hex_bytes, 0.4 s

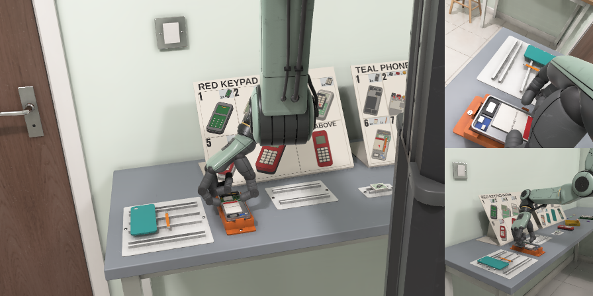R -12 517 942, 7 96 -25, -99 3 -16, 27, tips 22 25 129, 22 89 130, 8 53 87, -14 49 78. Base. Camera 1350, -2 37 93, 100 6 0

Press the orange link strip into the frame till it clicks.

7DA7FD7607EB80A7FAC60800800800800800800800800800800800800800800800
